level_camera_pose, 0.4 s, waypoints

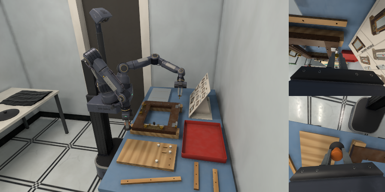R -158 754 1073, 0 100 0, -3 0 100, 32. L 279 768 1523, -16 71 -69, 97 0 -22, 12. Base. Camera 907, -2 45 89, 100 5 0
R461689518500600500497500600032 L570692631484571431597500478012 B500500500

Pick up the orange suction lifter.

R461688518500600500497500600020 L571705632484571431597499477000
